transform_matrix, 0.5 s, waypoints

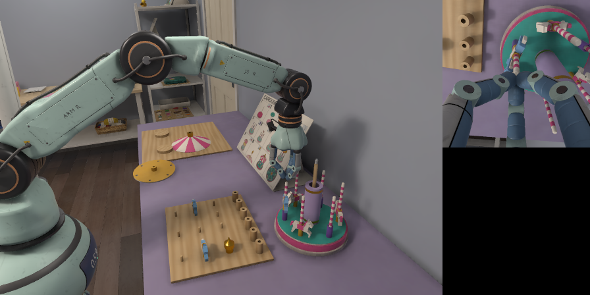R 641 -26 199, 0 0 -100, 92 -40 0, 0, tips 0 -8 147, 7 4 147, -7 4 147. Base. Camera 289 -650 616, 23 88 -42, 96 -28 -5
matrix: 0.397 0.918 -0.003 0.641 0.918 -0.397 0.003 -0.026 0.002 -0.004 -1.000 0.199; gripper: 0.000; thumb: 0.000 -0.008 0.147; index: 0.007 0.004 0.147; middle: -0.007 0.004 0.147
base: 0.000 0.000 0.000

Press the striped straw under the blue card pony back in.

matrix: 0.397 0.918 -0.003 0.641 0.918 -0.397 0.003 -0.026 0.002 -0.004 -1.000 0.183; thumb: 0.000 -0.003 0.145; index: 0.001 0.001 0.144; middle: 0.000 0.000 0.144
